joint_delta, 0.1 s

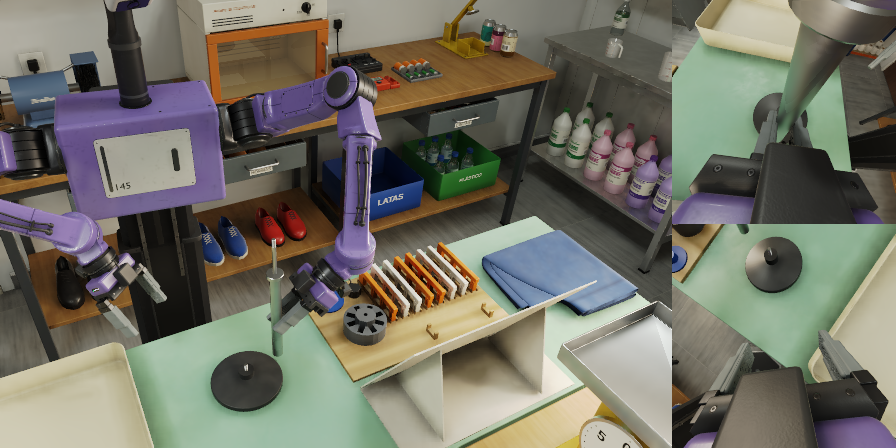R joints 125 46 45 140 50 41 -136, 391 -61 130, 35 44 -83, 78 -62 -1, 94. L joints 134 39 12 100 37 -53 -105, 519 186 151, 10 -79 -60, -99 -13 0, 21. Torso joints 824. Base. Camera 1311 -13 1006, -74 29 -60, 34 94 3

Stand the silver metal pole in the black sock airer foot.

R500500500500499500500500 L497498505503501507497479 B500500500
